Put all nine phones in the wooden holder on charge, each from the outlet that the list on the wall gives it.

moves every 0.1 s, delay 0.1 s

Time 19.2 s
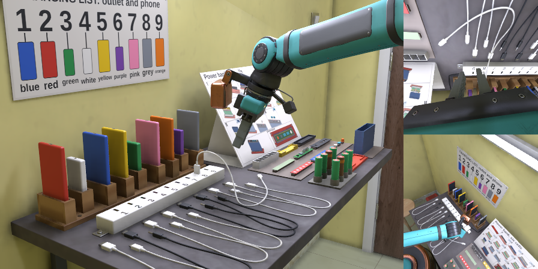C514 R523569512464592513464499407025

R519503508509531513500
R519504507509530511500
R517504506509528508500
R515504506508526506500
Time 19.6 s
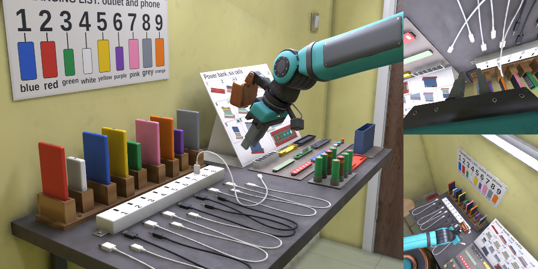C514 R530570515460584537432499427025

R512504505507524504500
R511505505506523503500
R510505504504522502500
R510506504503522501500
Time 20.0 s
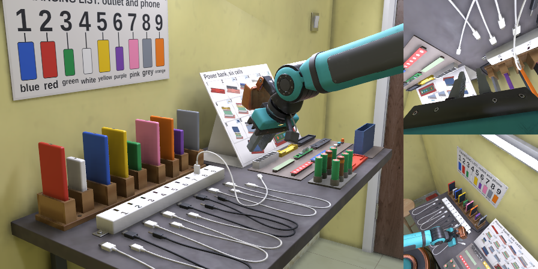C514 R534572517469578554413500451025

R509508505502523500500
R509511505502524500500
R507517506501523500500
R505520506501520500500
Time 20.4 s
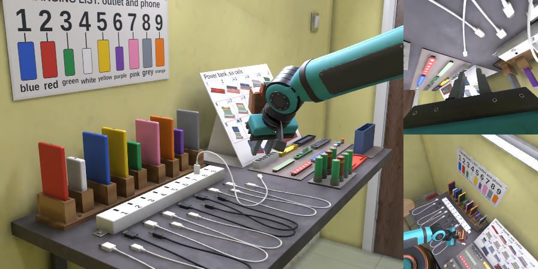C514 R537575519483577562403500474025

R503516505500513500500
hold
hold
R501499499
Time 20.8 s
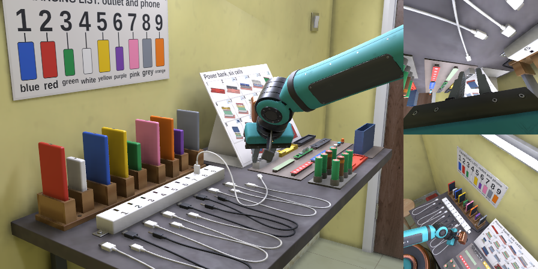C514 R538581521495576564400500492025

hold
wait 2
R501504502505501500500
R501510504511501500500
R500513504515501501500
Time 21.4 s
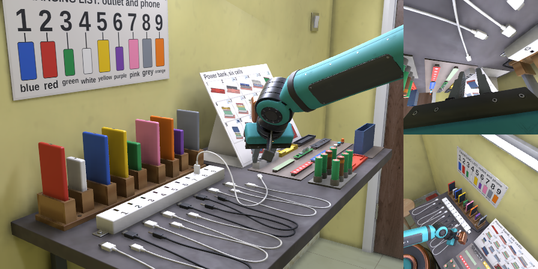C514 R538581521495576565400500493025

R500513503515501501500
R499513502515501501500
R500514502514501501500
R500515501510501501500
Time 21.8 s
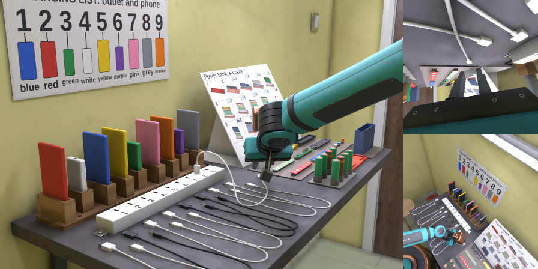C514 R538586523496562578400500495025

R500514500
R500509500
hold
R501500499
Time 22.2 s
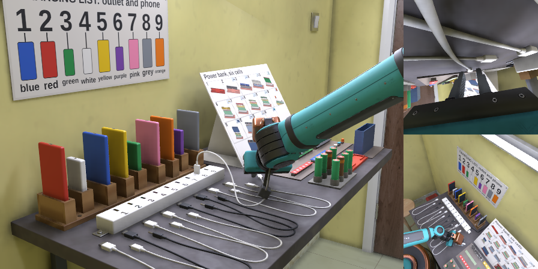C514 R538591523496555583400500495025

hold
R501499499500500500474
hold
hold
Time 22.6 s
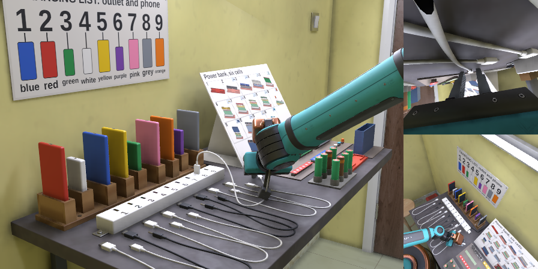C514 R538592523496555583400500495015

hold
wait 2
R500493500497500500500
R501486501493499500500
R501481501487499499500
